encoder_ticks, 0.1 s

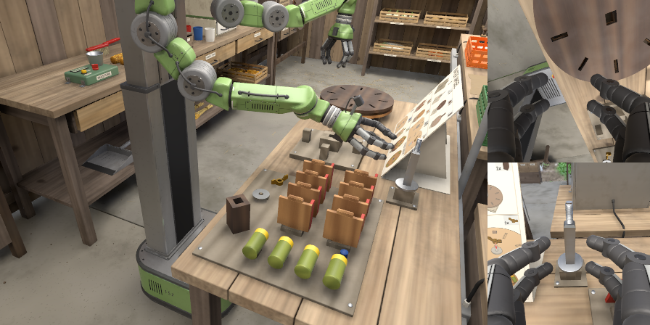R joints -20 -10 37 60 124 29 -45, 682 -68 951, 95 0 -31, 0 -100 0, 42, tips 18 -29 146, 18 29 147, -18 29 147, -18 -29 147. L joints 42 -9 78 40 115 158 -130, 399 464 1006, -5 -13 -99, 94 -34 0, 49, tips 18 33 147, 18 -33 147, -18 -33 147, -18 32 147. Torso joints 791. Base. Camera 715 -1016 1414, -37 77 -52, 90 44 1
1825,1937,2469,2736,3457,2376,1536,42,18,-29,146,18,29,147,-18,29,147,-18,-29,147,2528,1950,2941,2500,3357,3851,572,49,18,33,147,18,-33,147,-18,-33,147,-18,32,147,791,0,0,2048

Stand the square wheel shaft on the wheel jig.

1836,2011,2416,2692,3421,2351,1587,34,18,-24,146,18,23,145,-18,23,145,-18,-23,145,2528,1951,2940,2500,3357,3851,572,50,18,33,147,18,-32,147,-18,-32,147,-18,32,147,791,0,0,2048
